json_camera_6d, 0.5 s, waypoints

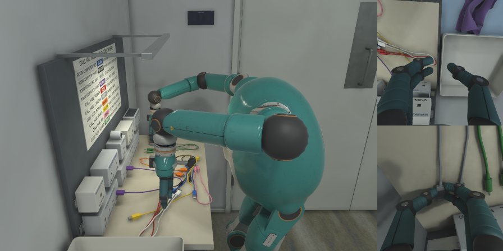R -181 71 1580, -2 93 38, -26 36 -90, 10, tips 0 -13 144, 12 15 146, -12 14 146. L -67 207 820, -3 93 37, -2 37 -93, 27, tips 0 23 146, 12 -21 147, -12 -21 147. Base. Camera 682, -1 -93 -38
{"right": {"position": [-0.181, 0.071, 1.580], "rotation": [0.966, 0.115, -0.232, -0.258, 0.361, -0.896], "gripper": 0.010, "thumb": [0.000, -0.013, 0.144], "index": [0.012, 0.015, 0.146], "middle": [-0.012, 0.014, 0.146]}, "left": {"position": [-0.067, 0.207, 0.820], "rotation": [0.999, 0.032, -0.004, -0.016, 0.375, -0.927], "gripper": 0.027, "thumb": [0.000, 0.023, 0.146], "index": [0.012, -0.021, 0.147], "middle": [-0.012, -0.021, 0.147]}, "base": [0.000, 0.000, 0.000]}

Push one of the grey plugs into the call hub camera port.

{"right": {"position": [-0.141, 0.064, 1.491], "rotation": [0.985, 0.105, -0.140, -0.169, 0.356, -0.919], "gripper": 0.000, "thumb": [0.000, 0.019, 0.124], "index": [0.012, -0.011, 0.133], "middle": [-0.012, -0.013, 0.132]}, "left": {"position": [-0.067, 0.207, 0.820], "rotation": [0.999, 0.033, -0.004, -0.016, 0.375, -0.927], "gripper": 0.027, "thumb": [0.000, 0.023, 0.146], "index": [0.012, -0.021, 0.147], "middle": [-0.012, -0.021, 0.147]}, "base": [0.000, 0.000, 0.000]}
